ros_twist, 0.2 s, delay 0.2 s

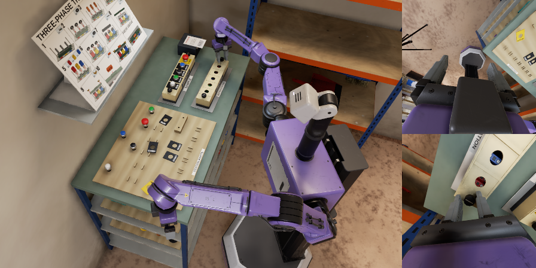R 157 -808 88, -8 8 -99, 98 18 -6, 34. L 564 161 320, 0 0 -100, 0 -100 0, 94. Base. Camera 569 610 1397, -13 -58 -81, -98 18 3

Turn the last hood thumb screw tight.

right_twist: {linear: {x: 0.002, y: -0.008, z: 0.001}, angular: {x: 0.03, y: 0.00, z: 2.23}}
right_gripper: {position: 0.034}
left_twist: {linear: {x: 0.000, y: 0.000, z: 0.000}, angular: {x: 0.00, y: 0.00, z: 0.00}}
left_gripper: {position: 0.094}
cmd_vel: {linear: {x: 0.000, y: 0.000}, angular: {z: 0.00}}
